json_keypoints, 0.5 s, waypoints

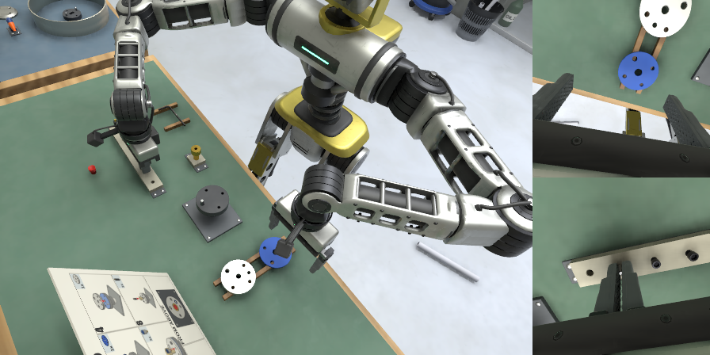R 455 -194 34, 0 0 -100, -18 -98 0, 4. L 386 220 123, 0 0 -100, -10 -100 0, 110. Base. Camera 699 308 756, -50 -31 -81, -67 73 14
{"right": {"points": [454.6, -194.3, 153.7, 457.4, -182.3, 33.7, 452.9, -206.4, 33.7]}, "left": {"points": [386.4, 220.4, 242.9, 380.1, 155.2, 123.1, 392.8, 284.6, 122.6]}, "base": [0.0, 0.0, 0.000]}

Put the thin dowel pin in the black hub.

{"right": {"points": [449.4, -175.2, 190.5, 451.5, -165.1, 70.5, 447.8, -185.3, 70.5]}, "left": {"points": [385.9, 220.1, 242.8, 380.6, 155.2, 122.9, 392.3, 284.7, 122.8]}, "base": [-0.6, 0.0, 0.000]}
